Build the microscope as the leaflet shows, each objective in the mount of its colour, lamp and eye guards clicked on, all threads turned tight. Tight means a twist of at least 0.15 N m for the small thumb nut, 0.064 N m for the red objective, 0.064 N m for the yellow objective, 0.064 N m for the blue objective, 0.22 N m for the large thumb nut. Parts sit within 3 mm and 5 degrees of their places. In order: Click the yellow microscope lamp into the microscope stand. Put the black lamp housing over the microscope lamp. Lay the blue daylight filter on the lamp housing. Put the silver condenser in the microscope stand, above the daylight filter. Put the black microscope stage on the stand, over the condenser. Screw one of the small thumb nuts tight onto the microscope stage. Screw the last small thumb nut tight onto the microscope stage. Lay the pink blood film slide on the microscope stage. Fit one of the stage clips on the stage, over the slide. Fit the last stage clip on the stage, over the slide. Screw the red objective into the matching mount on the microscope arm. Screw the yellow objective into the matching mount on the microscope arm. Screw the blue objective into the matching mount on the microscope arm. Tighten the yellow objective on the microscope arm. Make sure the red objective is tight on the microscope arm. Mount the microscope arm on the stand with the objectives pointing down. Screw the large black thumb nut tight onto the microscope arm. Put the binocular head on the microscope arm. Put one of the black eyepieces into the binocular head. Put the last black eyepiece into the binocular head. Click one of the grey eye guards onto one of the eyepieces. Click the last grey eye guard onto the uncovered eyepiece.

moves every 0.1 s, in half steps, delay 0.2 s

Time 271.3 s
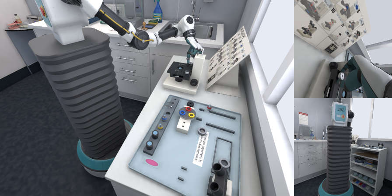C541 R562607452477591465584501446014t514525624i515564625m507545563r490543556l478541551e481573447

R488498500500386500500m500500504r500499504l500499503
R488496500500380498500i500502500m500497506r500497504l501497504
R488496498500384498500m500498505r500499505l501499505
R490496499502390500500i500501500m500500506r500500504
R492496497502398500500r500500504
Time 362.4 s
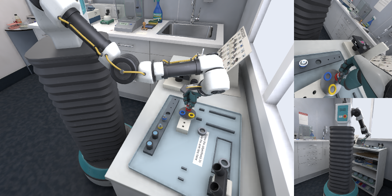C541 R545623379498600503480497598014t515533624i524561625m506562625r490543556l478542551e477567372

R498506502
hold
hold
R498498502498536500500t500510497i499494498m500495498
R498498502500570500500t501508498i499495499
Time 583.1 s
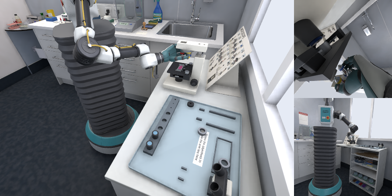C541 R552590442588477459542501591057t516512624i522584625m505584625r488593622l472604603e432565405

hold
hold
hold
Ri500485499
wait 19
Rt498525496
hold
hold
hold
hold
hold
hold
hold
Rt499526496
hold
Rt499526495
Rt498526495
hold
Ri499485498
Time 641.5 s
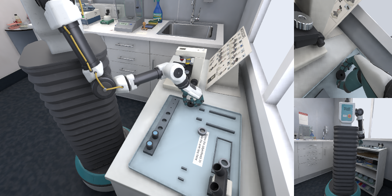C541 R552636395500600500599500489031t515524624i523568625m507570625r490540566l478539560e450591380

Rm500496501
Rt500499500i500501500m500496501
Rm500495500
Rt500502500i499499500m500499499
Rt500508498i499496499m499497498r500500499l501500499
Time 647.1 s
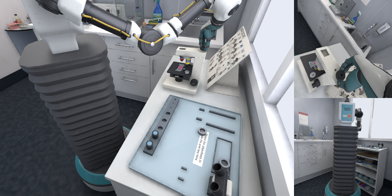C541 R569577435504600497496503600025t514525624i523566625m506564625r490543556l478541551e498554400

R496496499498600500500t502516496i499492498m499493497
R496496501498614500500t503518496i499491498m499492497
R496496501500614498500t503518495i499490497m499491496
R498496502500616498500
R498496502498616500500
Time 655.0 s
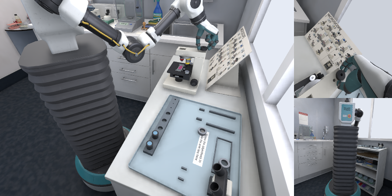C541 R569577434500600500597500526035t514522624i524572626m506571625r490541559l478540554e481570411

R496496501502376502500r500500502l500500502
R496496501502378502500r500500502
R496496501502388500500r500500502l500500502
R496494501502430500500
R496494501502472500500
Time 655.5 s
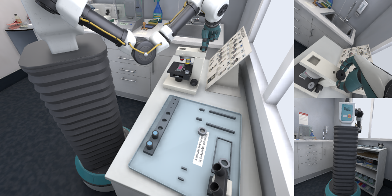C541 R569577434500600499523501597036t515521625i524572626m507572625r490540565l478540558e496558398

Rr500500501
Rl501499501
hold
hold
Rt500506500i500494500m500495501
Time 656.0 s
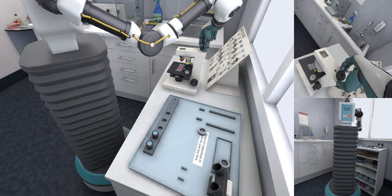C541 R568576434500600500501500600036t515522625i524572626m507572625r490540566l479539559e498555399

Rm500495501
Rt500506500i500494500m500495500
Rt500501499i500499499m500496499
Rt500509498i499495499m500496498r500500499l500500499
Rt501516496i499492498m499493497r500500497l500500497
R496496501500512500500t502521494i499490498m499491497l501500497
R498496500498554500500r500500497
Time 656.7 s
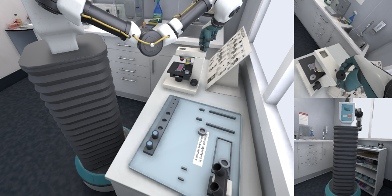C541 R569577434500600500502500600027t515525625i524567625m507567625r490540566l479539559e498555399

R498498500498596500500t502520494m500490496r500500497l501501497
R498496502500618500500i498490497
R498496502500622500500r500500497l500500498
R500496502500618500500r500500497l500500498
R500496500500618500500
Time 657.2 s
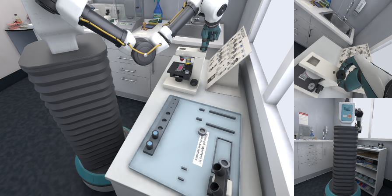C541 R568577434499600500563500578025t515527624i524566626m506567625r491540561l479540555e486568402

R498496500498620500500m499491497r499501497l500501498
R498496500498622500500
R500496500498622502500
R498496500498622502500m500491497r500501499l500501499
R498496500498620502500
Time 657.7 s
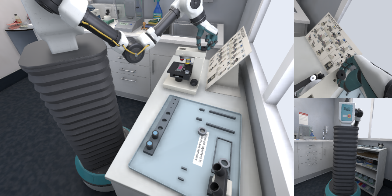C541 R568577434500600502599501483025t515526624i524566625m506566625r490541557l479540552e478568422

R498496500496614499500
R498494498496578499500r500501499
R496494497498534500500
hold
hold
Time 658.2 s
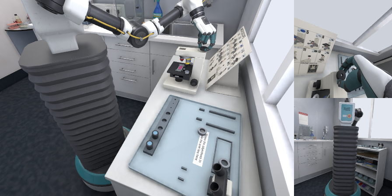C541 R569577434500600500552500414025t514526624i524566625m506566625r490542556l478541551e485556430

Rt502517496i499493498m500493498
R498494500500490500500t501506498i499497499m500497499
R498496500502452500500t500499500i500501500m500501500
R498496500502410500500t499497500i500503500m500503500
R496496499500386500500t499496500i500505500m500505500
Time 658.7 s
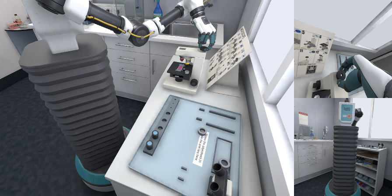C541 R569577434500600500555500417027t515525625i524566625m506567625r490542556l478541551e483558429

R496496499500378498500
R498496502500378498500r500499502l500499502
R498496502500378498500t501500500i500501500r500499504l500499503
R498496502500376500500
R498498502500376500500t500501500r500499506l501499505
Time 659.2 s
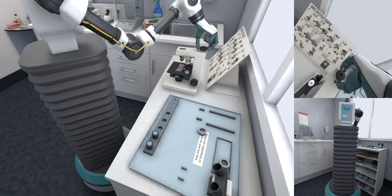C541 R569577434499600500600501501036t514521625i524571625m506571625r490542557l478541552e479570416

R497496504502376500500t500501500
R495496503502378500500r500499504l500499504
R496494501502378500500r500500502l500500502
R496496501502382502500r500500502l500500502
R496494501504420503500
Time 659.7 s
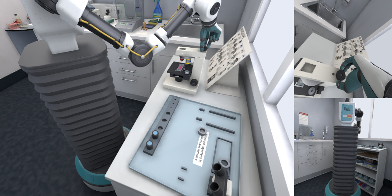C541 R569577434500600499547501588035t515522625i524571625m506572625r490540564l479539558e492563399

R494494501504464501500
hold
R494496499500500500500
hold
Rt500506500i500496500m500495500
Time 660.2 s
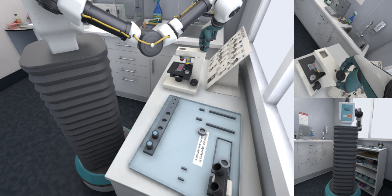C541 R568577434500600501501499600035t515522625i524571625m506572625r490540566l479539560e498555398

hold
R498496500i500496500m500495500
Rt500500499i500496500m500499500
R498496500498522500500t500503499i500499500m500498499
R498498500498568500500t501511498i499496499m500495498r500500499l500500499
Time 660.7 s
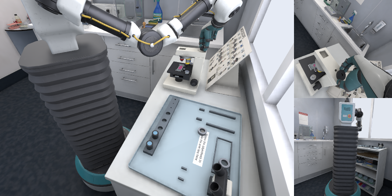C541 R568577434500600500502500600028t515525625i524568625m506568626r490540566l479539560e498555398

R498498500500604500500t501518496i499493498m500491497r500500497l501500497
R496496499500620500500t501520495i498491498m500490497
R498496502500622500500i498491497m499490496r500500497l501501497
R500496502500620500500i498490497m499489496r500500497l501500498
R500496500498618500500t502518495r500500497l500500498
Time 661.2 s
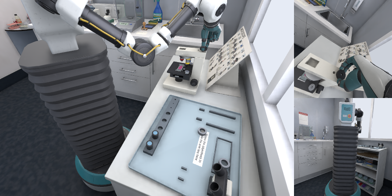C541 R568577434499600500568500574026t515528624i524568626m507568626r490540563l479539557e486569403

R500496500498620500500r500500497l500500498
R500496498498624500500
R498496498496622499500r500501497l500501498
R498496498496622501500
R498496498498620500500
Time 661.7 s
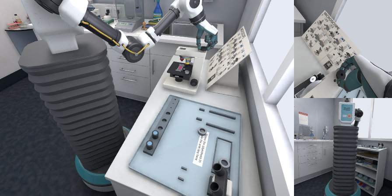C541 R568577434499600502597501477025t515527625i524567625m506567625r491540559l479540554e478567423

R498494498498606500500t501520494i499492498m500491497r499501498l500501498
R498494498498564500500
R497494495498524500500
Rt503520494r500502499
hold
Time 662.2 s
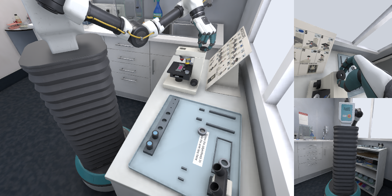C541 R569577434500600501551501414025t514526625i524566625m506567625r490541556l478541551e484556430

Rt502518495i498493498m500492497
R498496498t501508498i499497499m500496499r500499500
R498496500500496500500t499500500i500501500m500501500
R498496500500466500500t500498500i500503500m500503500
R498496500500422500500t500496500i500505500m500505500
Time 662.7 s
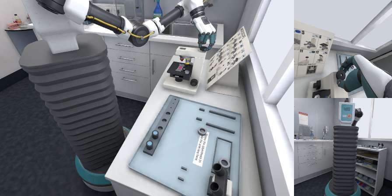C541 R569577434500600501551500414027t515525625i524566625m507567625r490542556l478541551e484556430

R496498499500392500500
R496498499500380500500i500502500
R498496502500376500500r500499503l500499501
R498496502500376498500l500498505
R497496504500380498500t500501500r500499507l500499504
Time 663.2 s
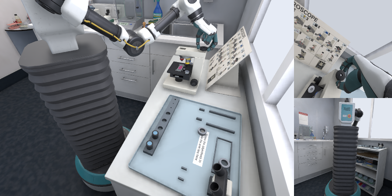C541 R568577434499600501596501474036t515521625i524571625m506572625r490542556l478541551e478569421

R497496504500380498500i500501501
R495496503500382500500l501499503
R496496501502380500500r500500502
R496496501502380502500r500500502l501499503
R496494501502378502500r500500502
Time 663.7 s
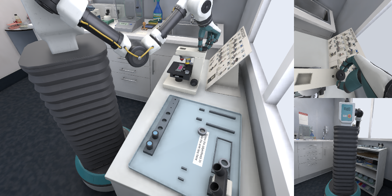C541 R569577434500600499570501571036t515522625i524572626m506572625r490540563l478539556e488567401

R496494501502404500500r500500502l500500502
R496494501504448501500
hold
hold
hold
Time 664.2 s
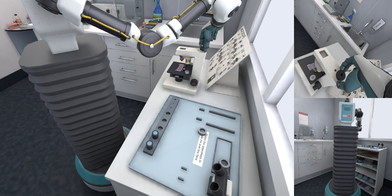C541 R569577434500600500502500600036t515522625i524572626m506572625r490540566l479539559e498555399

hold
hold
R500496500t500506500i500493500m500495500
R500496500498502500500
Rt500506500i500492500m500494500
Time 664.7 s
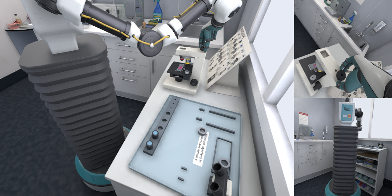C541 R568577434500600501502499600035t515522625i524572626m506572625r490540566l479539559e498555398

R496496501500508500500t500500499i499497499m500497500
R498496502500544500500t501508498i499494498m500497499r500500499
R498498500500586500500t502516496i498491497m500494497r500500497l501501498
R496496499500614500500t502522494i498489497m499492496
R498496502500620500500r500500497l501500497
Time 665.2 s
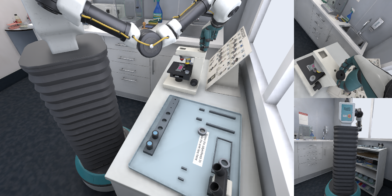C541 R569577434499600500522500598027t515525624i524567626m507567626r490540566l479539559e493561398

R498496502500622500500i498488497r500500497l500500497
R500496502498620500500r500500497
R500496502498620500500r500500497l500500498
R500496502498622500500r500500497l500501498
R500496500498622500500
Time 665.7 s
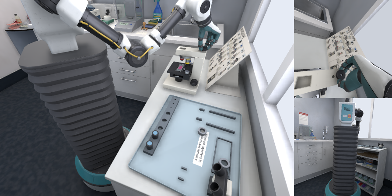C541 R569577434499600501595501530025t514526624i524566626m506566625r490540561l479539555e480571414

R500496500498622502500t504520495r500501497l500501498
R500494500498622502500
R500494500498618502500
R498494500496584499500t504521494i499490497m500494498r499501499l500501499
R498494500496542499500
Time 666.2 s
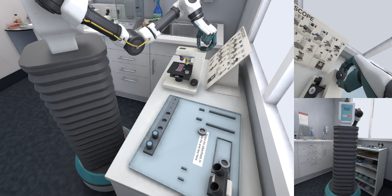C541 R568577434500600502573501431026t513525625i524565626m506565624r490541557l479541552e482560428

hold
Rt506521494r500502499
hold
Rt504514497i498494499m500496499r500501500
Rt500503500i500498500m500499500r500499500
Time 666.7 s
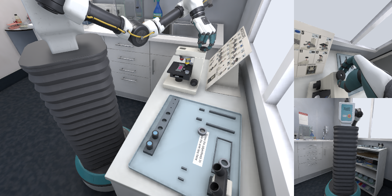C541 R568577434501600500550500414026t513525625i525565626m506566625r490543556l478542551e484556430

R498494500500484502500t499498500i500501500m500502500
R498496500500444502500t499497500i500503500m500504500r500499500
R498498502502404500500t500496499i500507499m500506499r500499501l500500501
R496498501500384500500t501497499m500504500r500499504l501498503
R496496501500380498500t502500499l501497503
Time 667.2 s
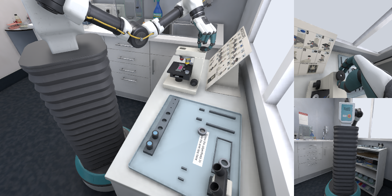C541 R569577434500600501570501429031t513522625i524567626m506569625r490542556l478542551e480562427

R498496502500378498500t502501500i499501500r500499507l500499502
R498496502500378498500l500500502
R498496502500380500500l500501504
R498496502500382500500t500501500i500499500r500500502
R498494502500380500500r500500502l500500502
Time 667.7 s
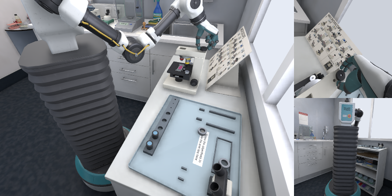C541 R569577434500600500597500526036t515521624i524572625m506572625r490540564l478540555e481571411

R496496501500378500500l500500501
R496496501502378502500
R496494501502384502500
R496492501502426500500l501499501
R496494501502470500500
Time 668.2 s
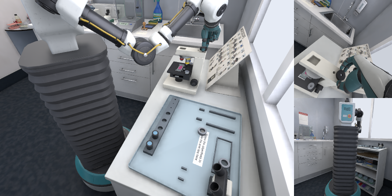C541 R569577434500600499525501597035t515522624i524572625m506572625r490540566l478540559e496558399

hold
hold
hold
hold
Rt500505500i500495500m500496500
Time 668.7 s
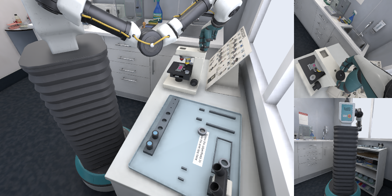C541 R569576434500600500502500600035t515522624i524572625m506572625r490540566l479539560e498555399

hold
R496496501i500495500m500496500
Rt500499500i500499500m500496500
Rm500496500
Rt501503500i500498500m500499500
Rt501510498i499494499m500497499r500500498l500500498
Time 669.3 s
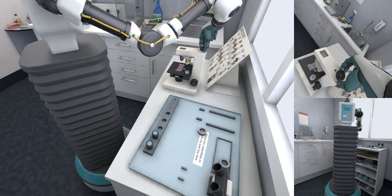C541 R569577434500600500502500600029t514523624i524568626m506566625r490540566l479539560e498555399

Rt501512497m500497498r500500497
R496498499500506500500t501512497i499494498m500495498l501500497
R496498499500548500500t501512497i499493498r500500497
R498498500498592500500t502512497m500494498r500500497l501501497
R496498499500618500500t502513497i499492498r500500497
R498498502500622500500t503515496m500493497r500500497l500500498
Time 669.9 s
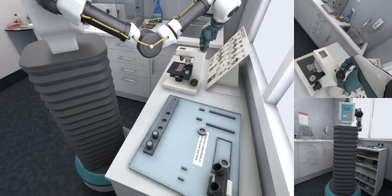C541 R569577434500600500524500597026t514526624i524567625m506566625r490540563l479539556e493562398

R498498502500620500500t503517496i498490497m500492497r500500497l500500498
R498498502498620500500l500500498
R498498500498620500500r500501498l500501498
R498498500498620502500
R498498500498622502500
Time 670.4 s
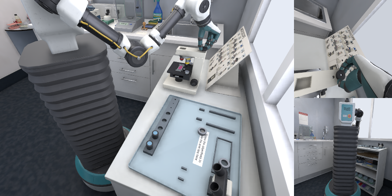C541 R569577434500600501596500527025t514526624i524566625m506566624r491540558l479540553e480571414

R498498500498622500500r499501499l500501499
R498498500498620500500
R498496500498616500500
R498496500498580500500t503518495m500494498r500501499
R498496500498536500500
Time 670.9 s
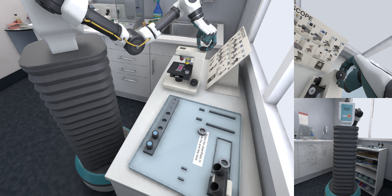C541 R568577434499600501571501429025t514526624i523566625m506565624r490541557l478541551e483559429

hold
hold
Rt503516496i499493498m500495498r500501499
R498496500500490500500t501507498i500497499m500498499
R498496502502452500500t500499500i500501500m500501500r500499500
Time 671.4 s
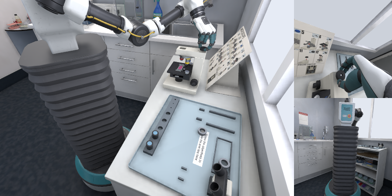C541 R568577434500600500551500414025t514526624i523566625m506565625r490542556l478541551e485555430

R498496502502410500500t500497500i500503500m500503500r500499500
R498496500500386498500t499496500i500504500m500504500
R498496502500380498500
R498496502500380498500i500501500
R498496502500378498500t501500500m500501500r500500502l500499501
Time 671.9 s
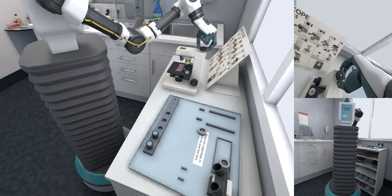C541 R569577434499600501592501460033t514522624i524570625m506569625r490542556l478541551e478567423

R498496502500378498500i500501500m500501500r500501504l500499503
R498496502500378500500m500502500r500499504l500499503
R496496501502376500500l501499506
R496494501502378500500r500497504
R496494501502378500500l500500503
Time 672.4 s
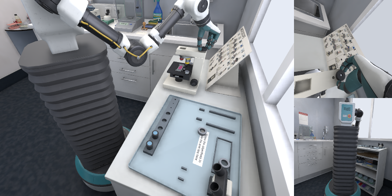C541 R569577434500600499579501561035t514521624i524571625m506571625r490541560l478540554e486568403

R496494501502384502500r500499503l500500502
R496494501502422502500r500500502
R496494501502466500500
Rr500501501l500500501
Rr500501501
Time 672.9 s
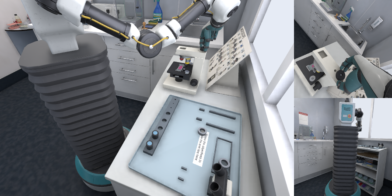C541 R569577434500600500503500600036t514521624i524571625m506572625r490539564l479539559e498555399

hold
hold
Rt501505500i500496500m500496500r500500501
hold
Ri500496500
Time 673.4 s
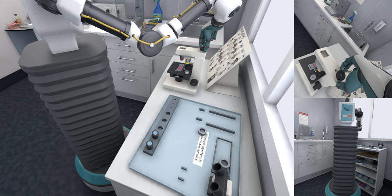C541 R569577434500600500502500600035t514522624i524571625m506572625r490540565l478540560e498555399

Rt500499500i500496500m500496500
Ri500501500
Rt500501500i499500500m500501500
Rt501508499i499497499m500499499r500500499l501500499
Rt501514497i499493498m500496498r500500497l501500497
R496496501500506500500t501511498i500494499
R498498502500544500500t501511497i500493498m500494498r500500497
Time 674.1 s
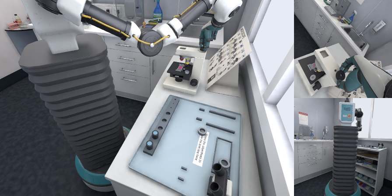C541 R569577434500600500502500600028t515526624i523568625m506568625r490540566l479540559e498555399

R498498502498588500500t501511497r500500497l500500498
R498498502500616500500t502514497i499492499m500494499l500500498
R498498502500622500500t502515496i498492498m500493498r500500497l500500498
R498498502500620500500t503517495i498491498r500500497l500501498
R500498502500620500500t504518495l500501498
